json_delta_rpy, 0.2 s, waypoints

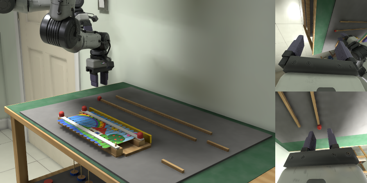R 199 47 90, 0 0 -100, -95 -30 0, 36. L 223 330 236, 10 -38 -92, 22 -89 40, 94. Base. Camera -268 -1322 492, 41 87 -29, 91 -42 1

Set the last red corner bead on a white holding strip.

{"right": {"position": {"x": 1.2, "y": 24.2, "z": -11.1}, "rotation": {"roll": 0.3, "pitch": -0.1, "yaw": -1.5}}, "left": {"position": {"x": 0.1, "y": -0.2, "z": -0.1}}}
